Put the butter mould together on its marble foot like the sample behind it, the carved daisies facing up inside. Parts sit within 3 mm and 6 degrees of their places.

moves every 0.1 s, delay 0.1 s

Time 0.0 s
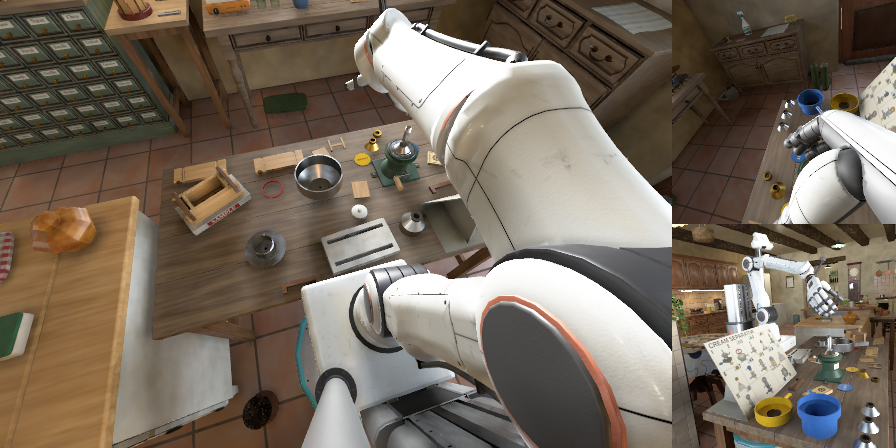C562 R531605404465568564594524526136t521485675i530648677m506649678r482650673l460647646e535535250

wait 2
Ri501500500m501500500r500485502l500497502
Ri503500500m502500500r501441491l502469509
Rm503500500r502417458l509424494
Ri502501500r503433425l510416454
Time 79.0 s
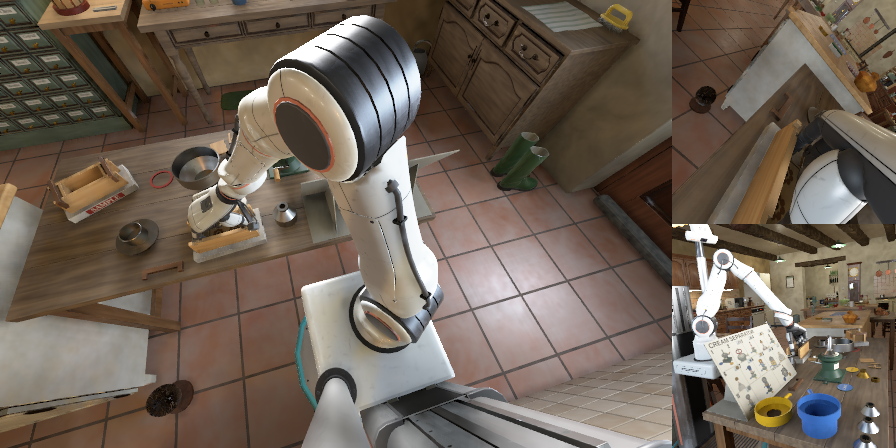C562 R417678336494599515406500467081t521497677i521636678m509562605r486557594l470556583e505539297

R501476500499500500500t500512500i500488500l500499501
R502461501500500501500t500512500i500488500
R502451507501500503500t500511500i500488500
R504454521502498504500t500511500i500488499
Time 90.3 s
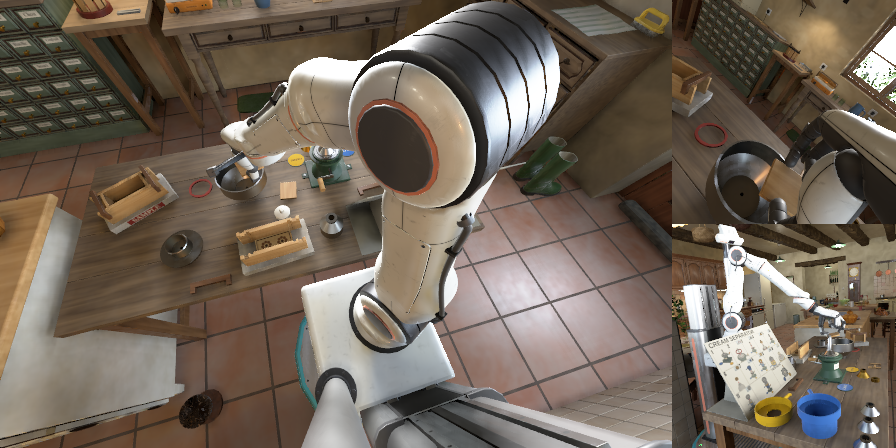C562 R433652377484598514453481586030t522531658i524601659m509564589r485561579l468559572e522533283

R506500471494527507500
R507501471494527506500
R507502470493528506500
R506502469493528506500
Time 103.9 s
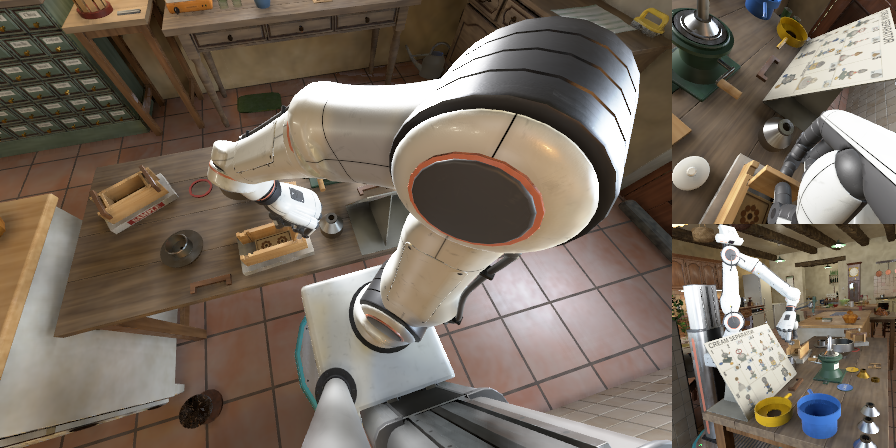C562 R473662333484598494596517523000t524551654i526575657m509565589r486561580l469559572e523532280

R492503497505500484500
R493505498505500486500
R497504499503500491500
R500501499
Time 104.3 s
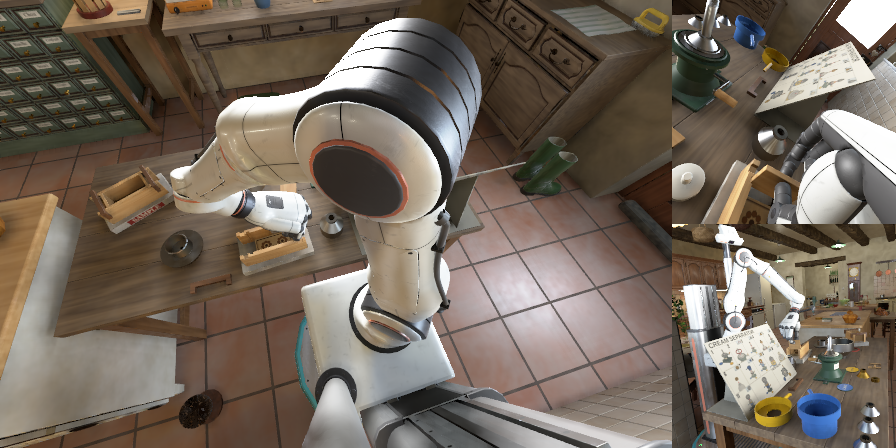C562 R471664332504600501597496523000t524551654i526575657m509565589r486561580l469559572e510535285

hold
hold
R499508499500500498500
R498515499501500496500
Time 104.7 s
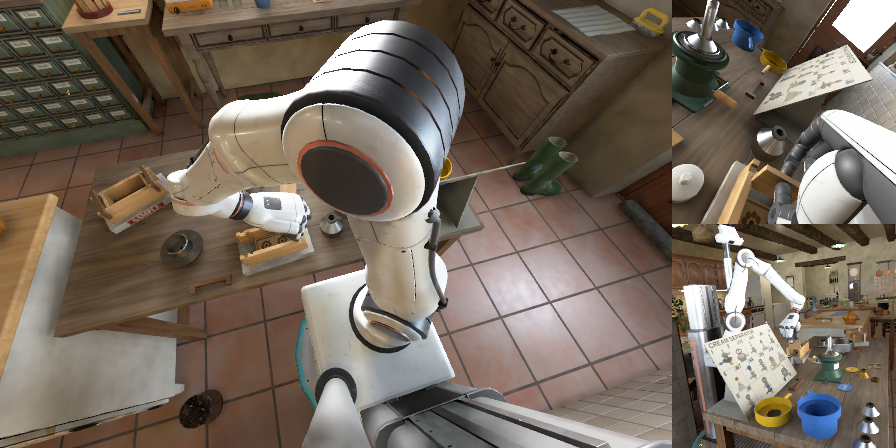C562 R471665332506600501597494523000t524551654i526575657m509565589r486561580l469559572e507536286

R499517500502500496500t501505499i501493497r500501499
R500515500
R500513500
R501510500
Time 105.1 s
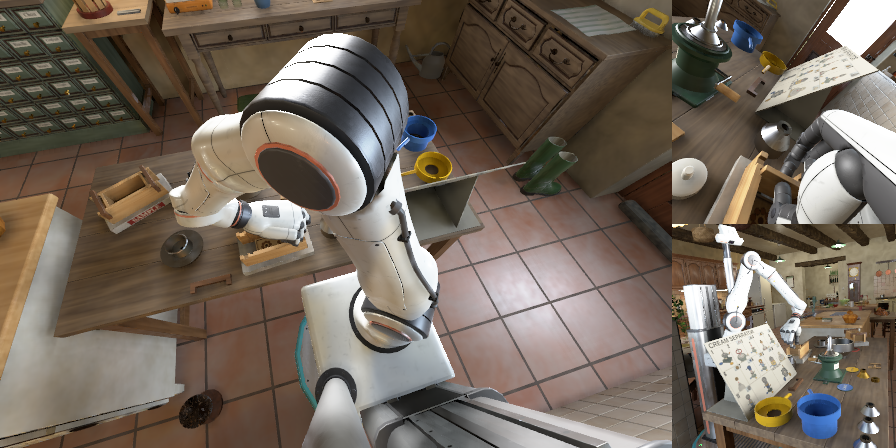C562 R471672332510599502597490523000t524551654i526575657m509565589r486561579l469559572e500539288

R501508500
R500507499
hold
hold
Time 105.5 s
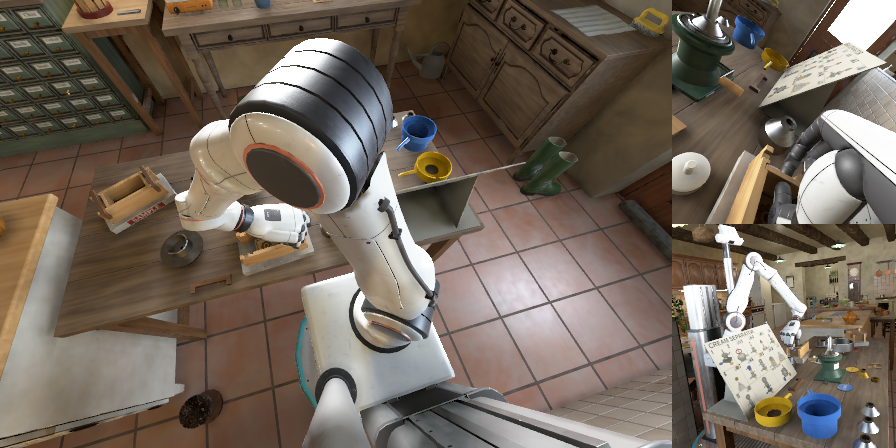C562 R471675332509600502597490523000t524551654i526575657m509565589r486561579l469559572e499539289

R500497500t501504499i501495497
R500494500t500501500i500498499
Rt500500499i500501500
Rt500499500i500501500
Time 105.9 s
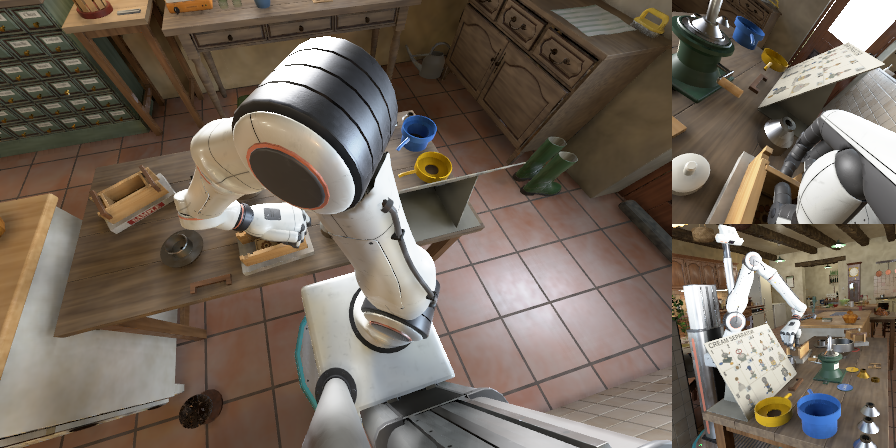C562 R471673332509600502597491523000t524551655i526577658m509565589r486561579l469559572e500539288

R501499500500500499500t500498499i500501499
Rt500497500i500502499
Rt500494500i499507499m500499502r500499502l500499502
Rt500497500i499509499m500499508l501496504
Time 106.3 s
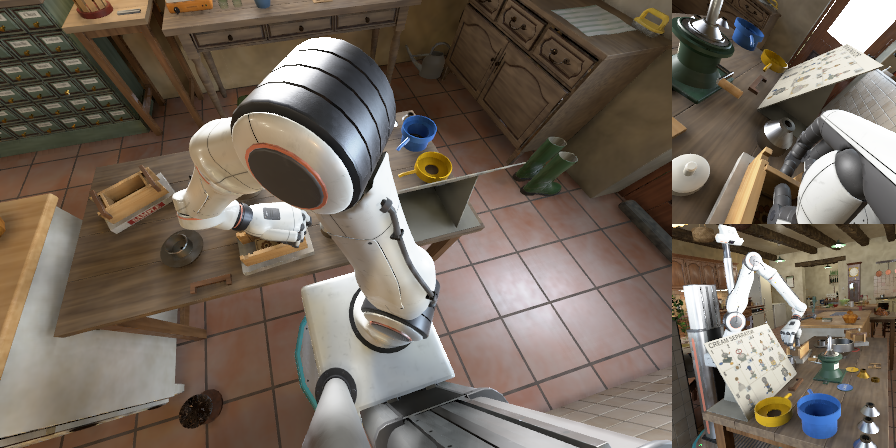C562 R471673332510599502597490523004t524547654i526580657m509564589r486561580l469559572e499539289

Rt501500500i499506500m499499508r500497508l500499506
R501497500m499500509r500498505l502497506
R501485500500500501500t500495500i499506500m500500504r500496506l501499507
R501472503501500502500t499489501i499511500m500500503r500498505l501499506
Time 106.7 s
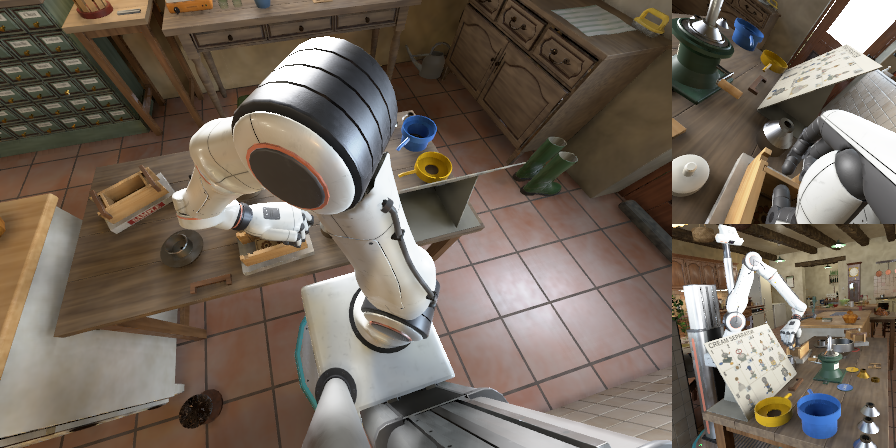C562 R471669332509600502597491523012t524543654i525590657m509563600r486556588l470555581e502538288

R499471520507501508500t498485504i498514503m500500503
R496477540513503513500t495484513i497516513m500500503r500500503
R494487552513505511500t498486518i498515520m500499504r500501502
R491495558510505507500t502489516i499510515r500501502
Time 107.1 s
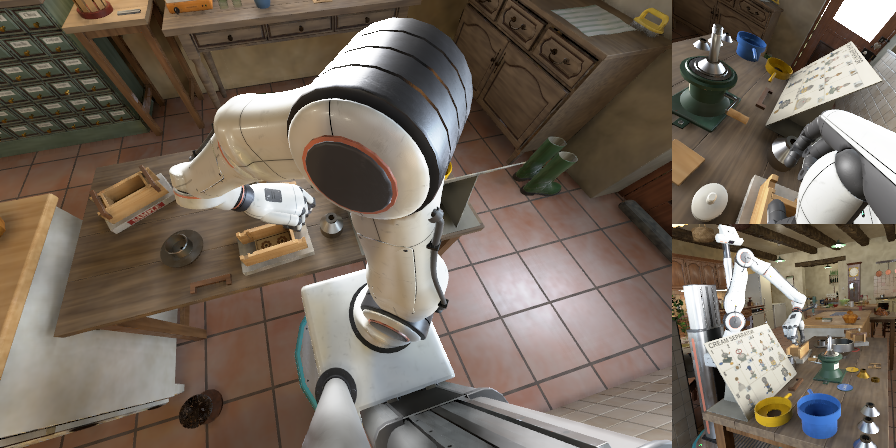C562 R468661348495599516598502518040t520525668i521610672m509563604r486556592l470555584e510535286

R490500559509505504500t502495508i500505506l500500501
R490503558509504501500t500498502
R490516552508503498500t501499500
R491530544507503495500t501497500l501500500
